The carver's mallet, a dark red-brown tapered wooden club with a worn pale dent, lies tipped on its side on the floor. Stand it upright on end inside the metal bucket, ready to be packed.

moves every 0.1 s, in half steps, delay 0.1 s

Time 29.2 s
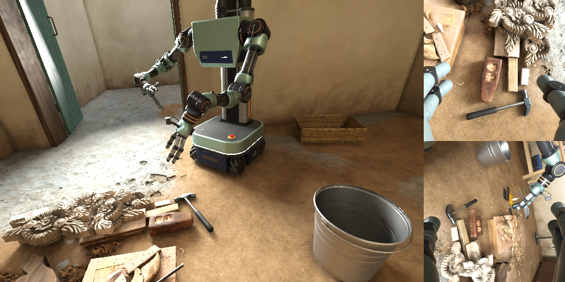C526 R416574550561539432497414448126t500425646i512574647m488574647e412534660 L451600435444581482470500595103t500560646i512441647m488441647e531560508

R502536500e500540500 L500536500e498540500
R502530500e494532501 L500530500e498540500
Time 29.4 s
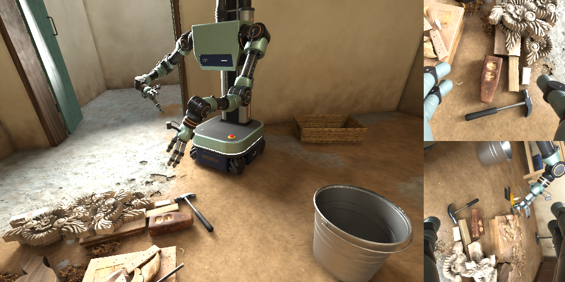C526 R416580549561539431497414448126t500425646i512574647m488574647e412538660 L451605435444581482470500595103t500560646i512441647m488441647e531564508

R502520502e489520502 L502518500e498532500
R502508502e494510501 L502508500e498518500
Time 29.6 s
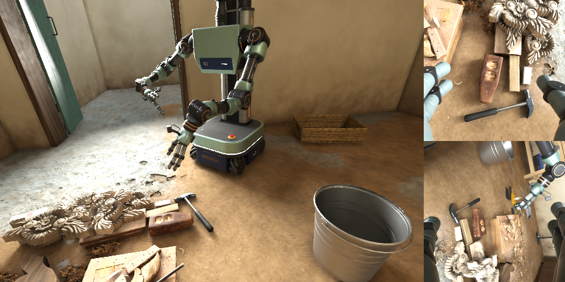C526 R416583549561539431497414448126t500425646i512574647m488574647e412542661 L451609435444581482470500595103t500560646i512441647m488441647e531568508

hold
hold
